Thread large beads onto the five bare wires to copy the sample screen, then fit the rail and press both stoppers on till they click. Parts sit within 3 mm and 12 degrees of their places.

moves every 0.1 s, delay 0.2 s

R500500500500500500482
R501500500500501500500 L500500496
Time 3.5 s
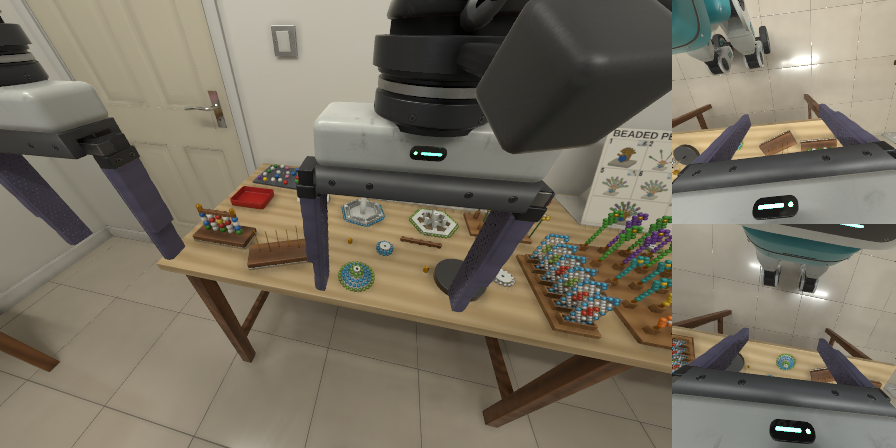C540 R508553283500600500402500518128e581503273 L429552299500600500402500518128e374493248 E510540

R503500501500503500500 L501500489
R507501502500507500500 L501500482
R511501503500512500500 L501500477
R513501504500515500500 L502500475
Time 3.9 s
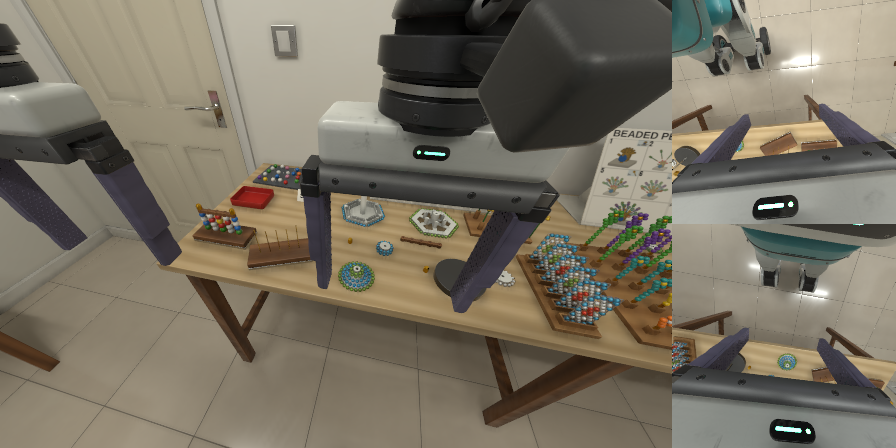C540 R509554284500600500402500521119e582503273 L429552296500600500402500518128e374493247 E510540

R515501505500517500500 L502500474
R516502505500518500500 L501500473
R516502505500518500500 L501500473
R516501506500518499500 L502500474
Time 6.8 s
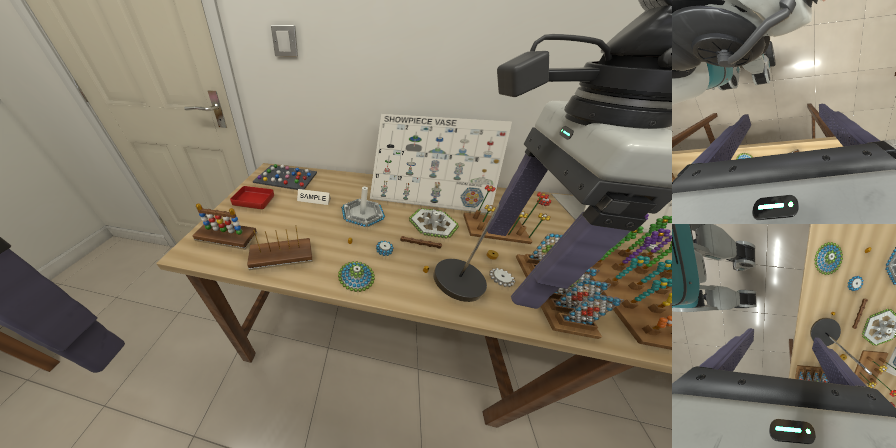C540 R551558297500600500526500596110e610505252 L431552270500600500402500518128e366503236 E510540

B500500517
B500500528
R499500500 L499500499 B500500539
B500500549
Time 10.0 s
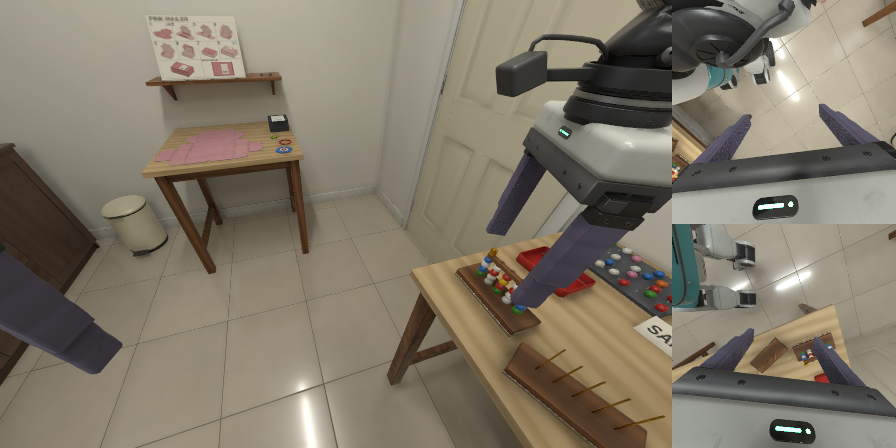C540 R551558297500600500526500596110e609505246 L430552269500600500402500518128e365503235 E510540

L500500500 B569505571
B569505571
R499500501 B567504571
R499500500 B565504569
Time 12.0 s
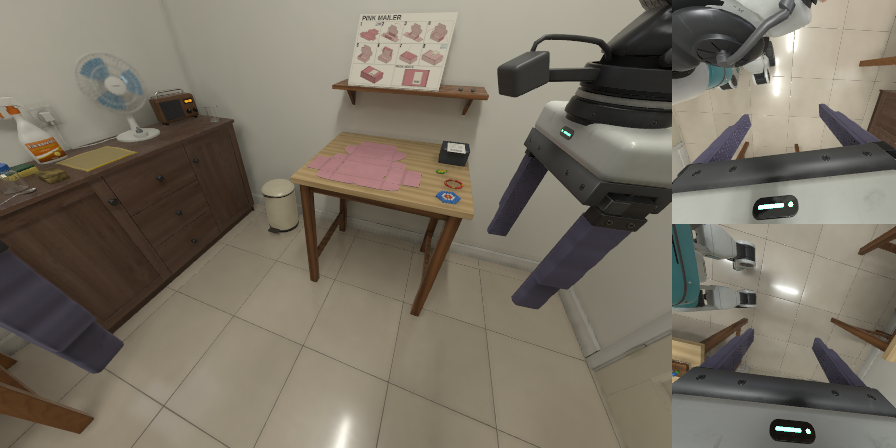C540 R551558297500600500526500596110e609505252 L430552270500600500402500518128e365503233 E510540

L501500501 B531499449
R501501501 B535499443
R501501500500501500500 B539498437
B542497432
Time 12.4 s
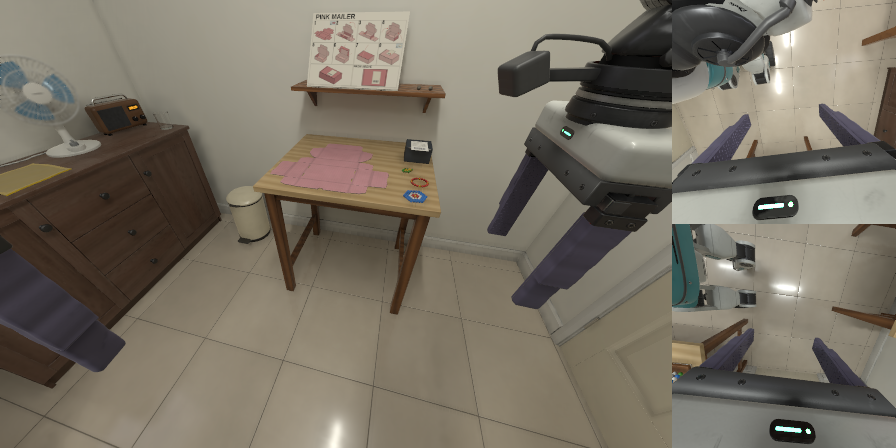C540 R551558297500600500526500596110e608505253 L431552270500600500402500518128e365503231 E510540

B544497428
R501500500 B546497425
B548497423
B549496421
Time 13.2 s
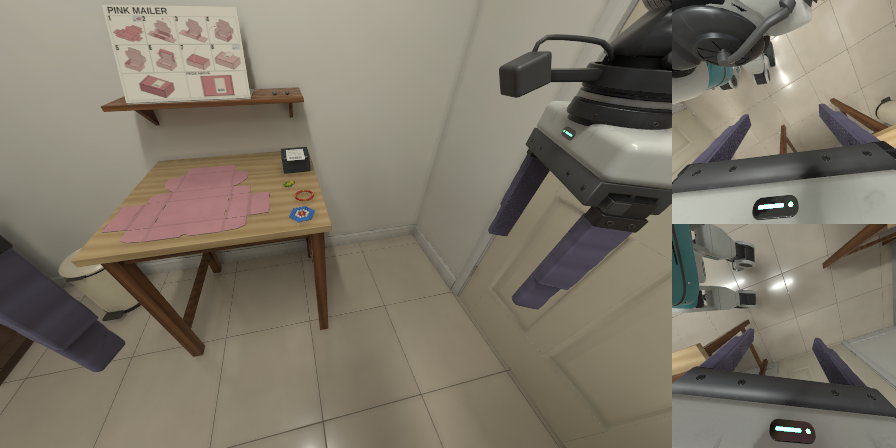C540 R551558297500600500527500596110e608505252 L431552270500600500402500518128e365503229 E510540

B542498431
B539498436
B535498442
B531498449
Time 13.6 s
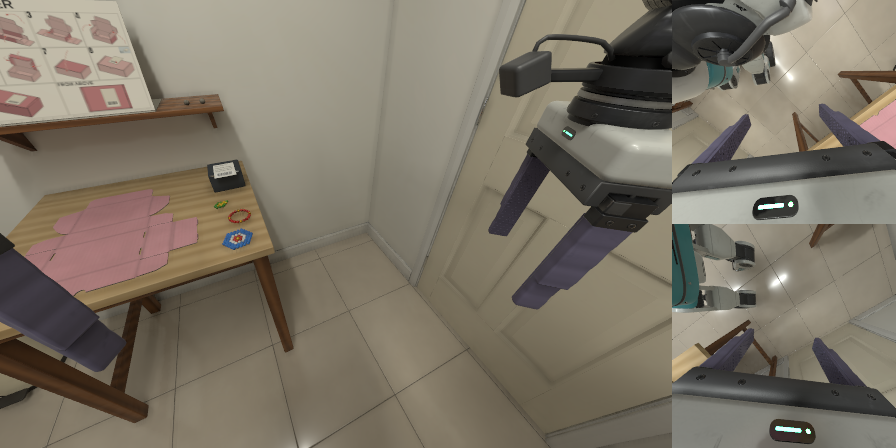C540 R551558297500600500527500596110e608505252 L431552270500600500402500518128e365502230 E510540

B527499456
B522499464
R499500500 L499500499 B517500473
B512500482
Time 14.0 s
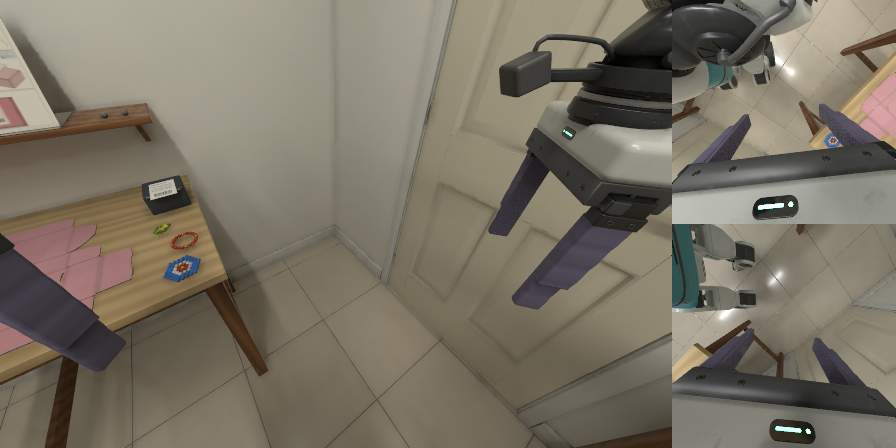C540 R551558297500600500527500596110e609505252 L431552270500600500402500518128e365502233 E510540

B506500490
R499499500500499500500
hold
hold
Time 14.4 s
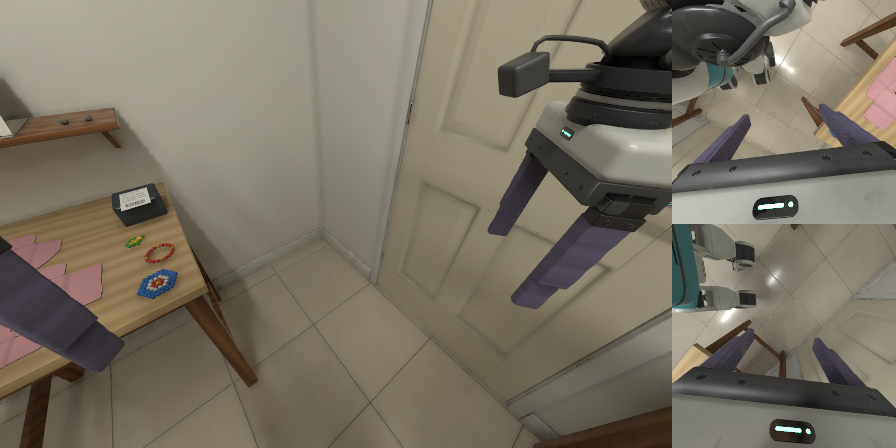C540 R551558297500600500527500596110e610505252 L430552270500600500402500518128e366503235 E510540

L500500500
hold
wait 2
B503500496
B507500488
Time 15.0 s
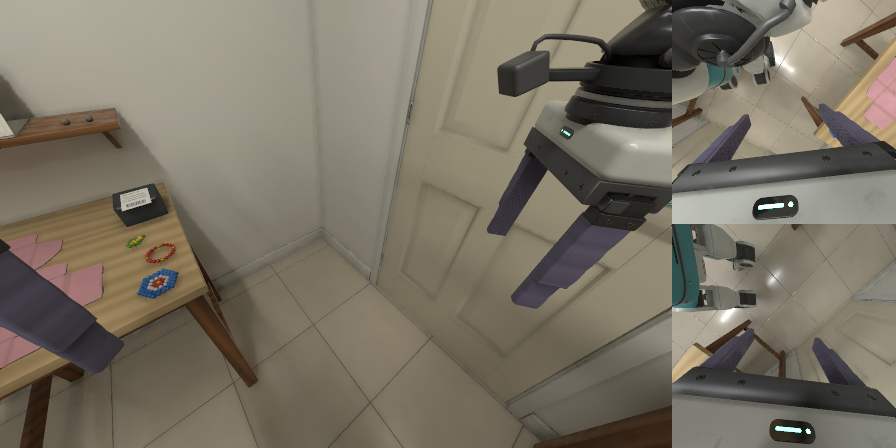C540 R551558297500600500526500596110e610505252 L430552270500600500402500518128e366503236 E510540

B513500478
B519499470
B524499462
R501501500 L501500501 B528499455
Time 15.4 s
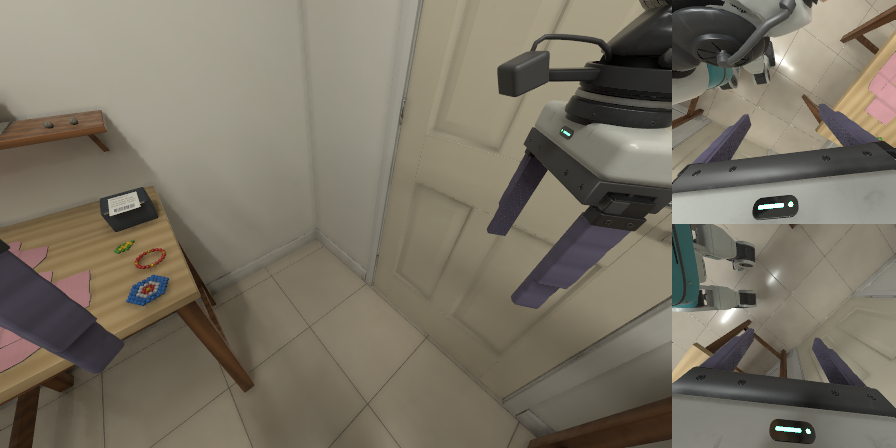C540 R551558297500600500526500596110e610505252 L430552270500600500402500518128e366503236 E510540

B532499448
R501500500 B536498442
B540498436
L501500501 B543497431
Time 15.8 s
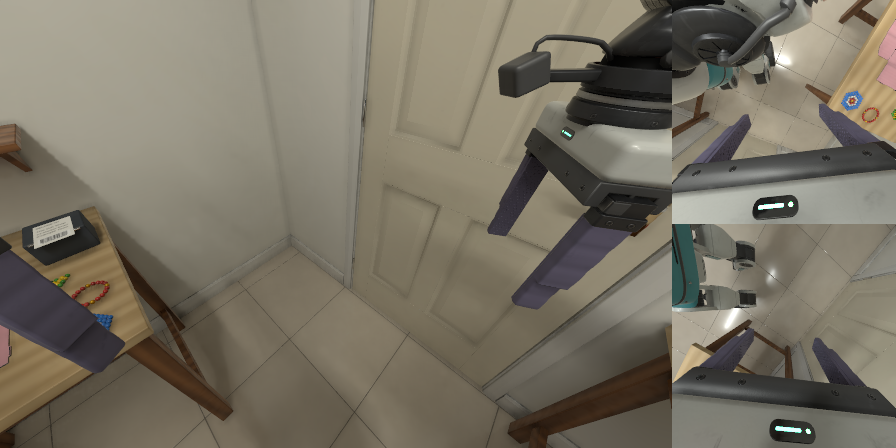C540 R551558297500600500526500596110e610505252 L431552270500600500402500518128e366503236 E510540

B545497427
B547497424
B548496422
B549496421
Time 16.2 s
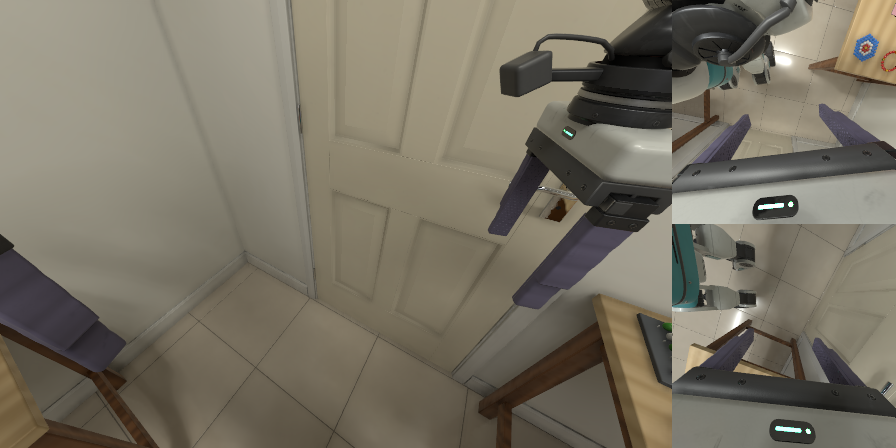C540 R551558297500600500526500596110e610505252 L431552270500600500402500518128e366503236 E510540

B549496421
B548496421
B547497423
B546497425
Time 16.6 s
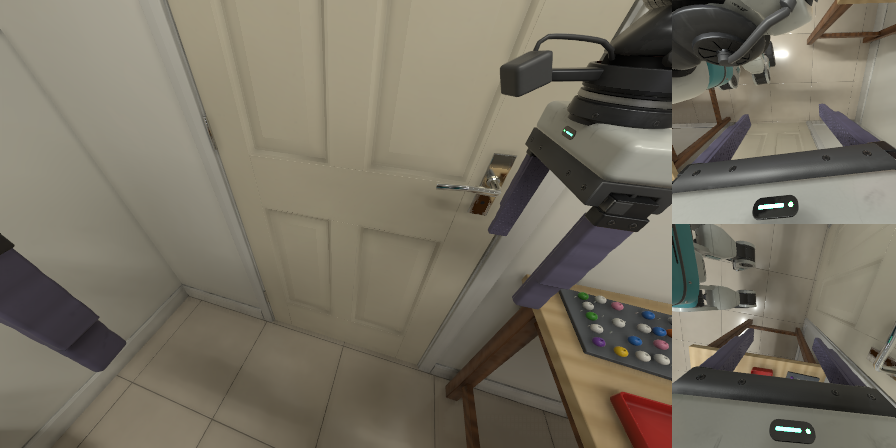C540 R551558297500600500526500596110e610505252 L431552270500600500402500518128e366502236 E510540

B544497429
B541497434
B538498439
B534499444
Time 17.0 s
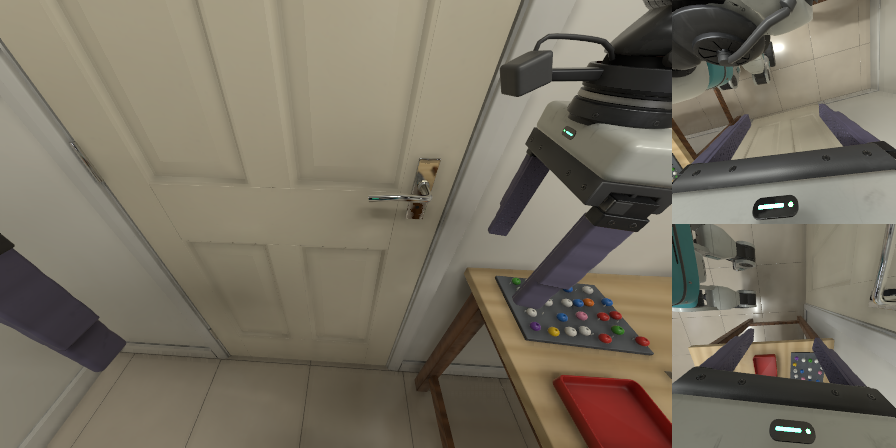C540 R551558297500600500526500596110e610505252 L431552270500600500402500518128e366502236 E510540

B530499451
B526499459
L500500499 B521499466
B515499474
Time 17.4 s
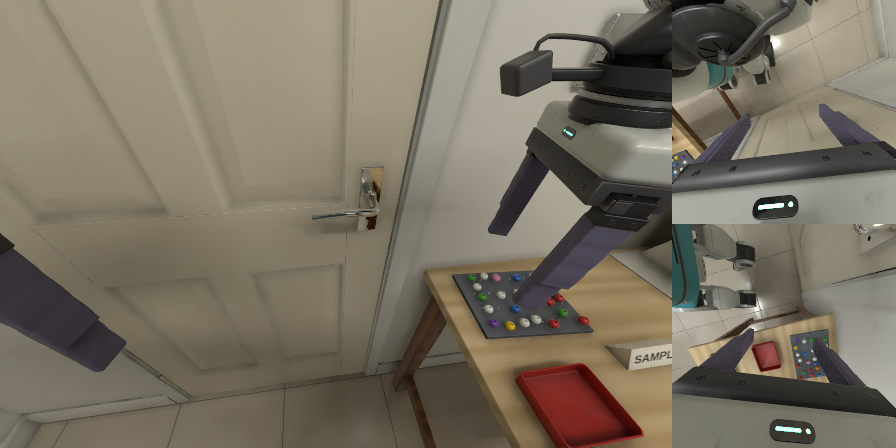C540 R551558297500600500526500596110e610505252 L431552270500600500402500518128e366502235 E510540

B510500483
R499499500 L499500498 B505500492
L499500499
hold
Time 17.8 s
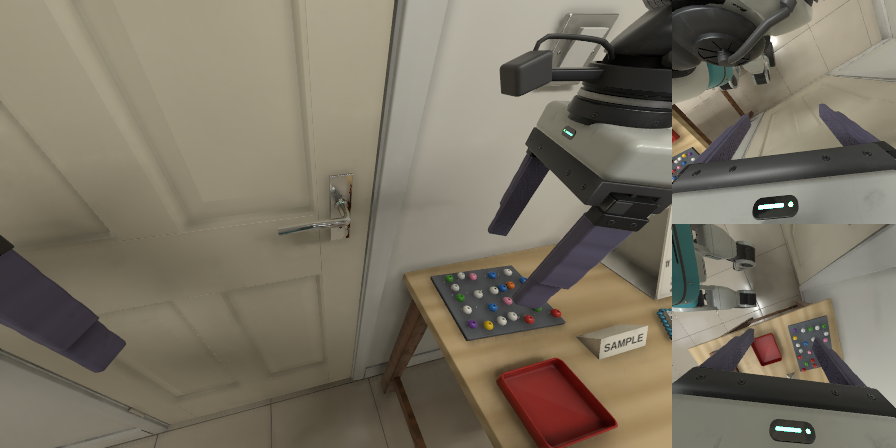C540 R551558297500600500526500596110e610505252 L431552270500600500402500518128e366503236 E510540

hold
hold
hold
E492500
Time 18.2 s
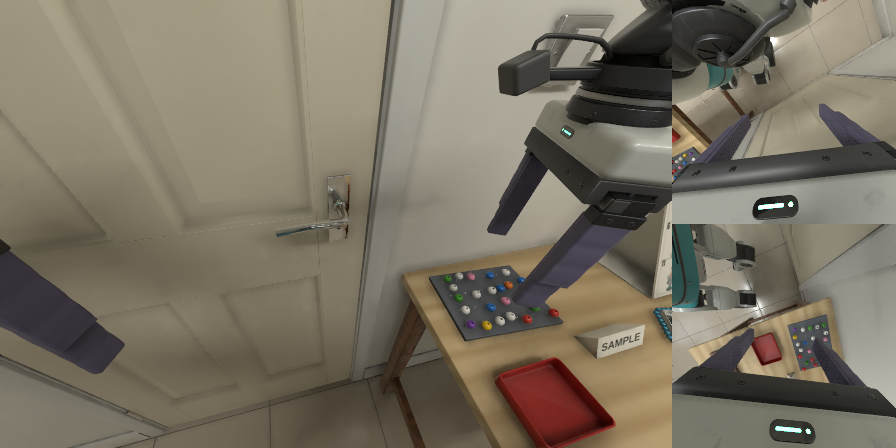C540 R551558297500600500526500596110e610505252 L431552270500600500402500518128e366503236 E510540

E470500
E440500
E408500
E381499
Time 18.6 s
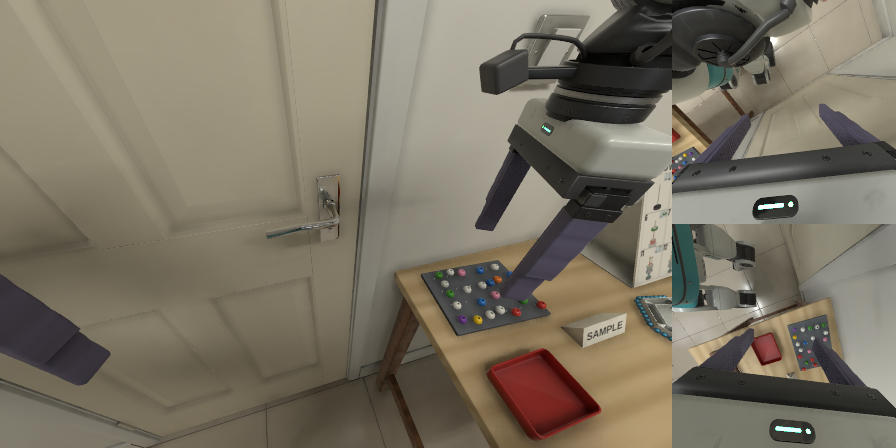C540 R546558301500600500519500598110e607505260 L428552265500600500401500511128e366503226 E506540

E362499
E354499
E358500
E373500
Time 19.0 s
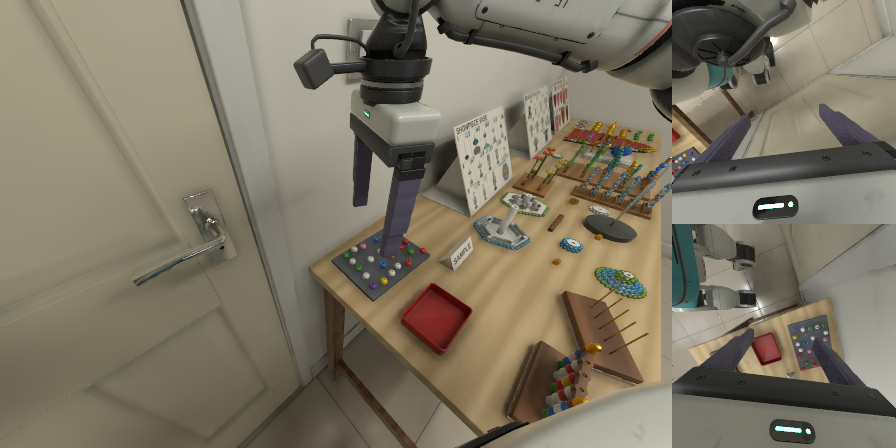C540 R502558316500600500468500595110e575505312 L417552226500600500408500460128e383503162 E476540

E397500
E430499
hold
hold
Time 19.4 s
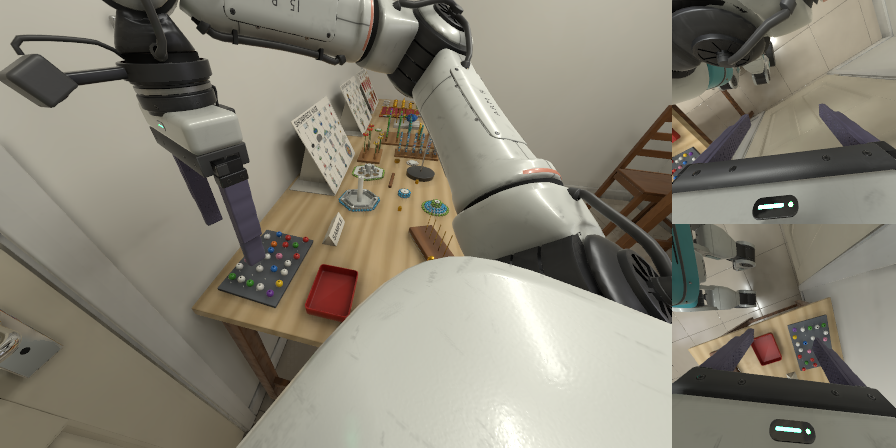C540 R454558307500600500423500564110e519505341 L428552186500600500442500418128e432503113 E445540

hold
hold
hold
hold
hold
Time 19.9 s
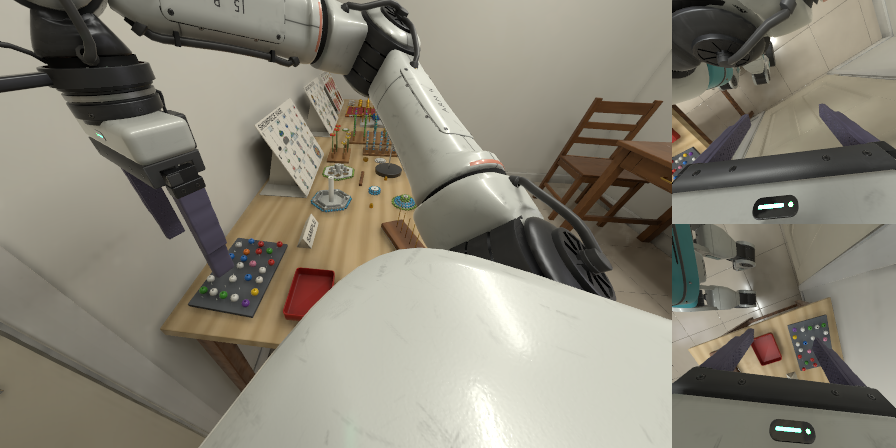C540 R447558303500600500418500557110e509505343 L432552180500600500450500414128e442503108 E440539

R500501502500503500500
R499502504500506500500
R498503506500509500500
R498505508500512500500
R497506510500515500500
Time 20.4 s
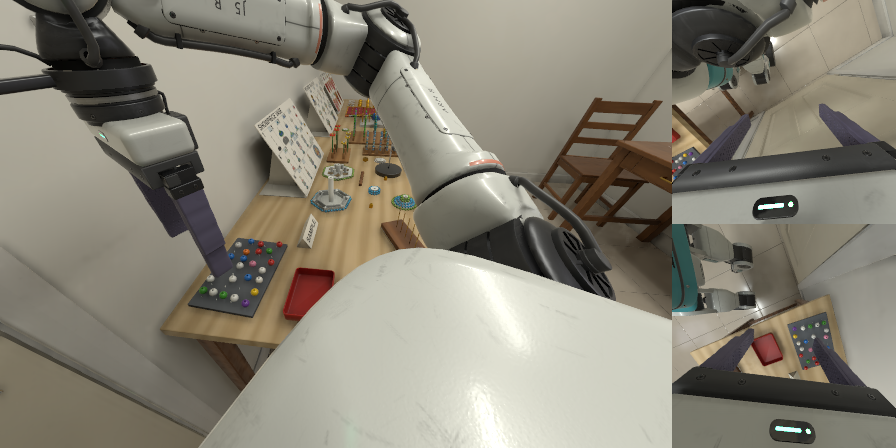C540 R447558304500600500422500562110e510506343 L432552180500600500450500414128e442503108 E440539

R497506511500517500500
R497506512500517500500
R497507512500518500500
R496507511500518500500
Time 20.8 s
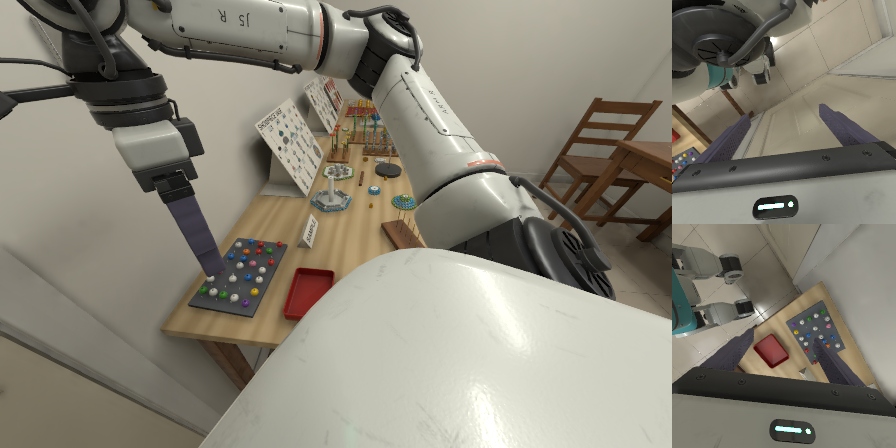C540 R446561309500600500439500579110e511507344 L432552180500600500450500414128e442503108 E440539

R496507511500518500500
R497507512500518500500e503499500
R497507512501517500500
R497506512501517500500
